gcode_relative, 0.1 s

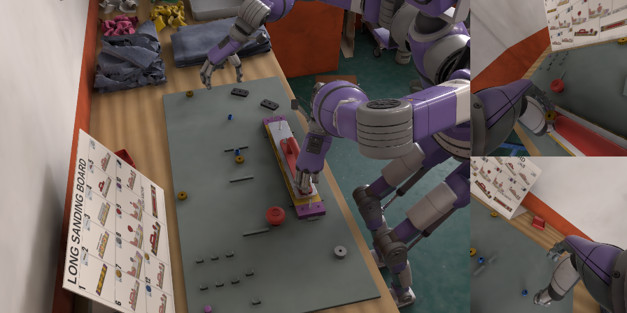R 567 -241 161, 0 0 -100, 100 2 0, 78, tips 15 1 124, 23 93 126, 6 96 125, -10 40 66. L 428 131 72, 0 0 -100, -57 -82 0, 17, tips 15 -31 124, 24 -63 125, 5 -63 125, -10 -42 56. Base. Camera 695 855 915, -9 -71 -70, -98 19 -7

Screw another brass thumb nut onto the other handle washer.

T1 G91 G1 X-0.3 Y21.5 Z-2.6 A0.0 B0.0 C3.0 S58.3
T1 M100 (thumb) 0.0 5.6 0.1
T1 M100 (index) 0.0 -4.5 0.0
T1 M100 (middle) -0.1 -4.8 0.0
T2 G91 G1 X0.0 Y0.0 Z0.0 A0.0 B0.0 C0.0 S3.1
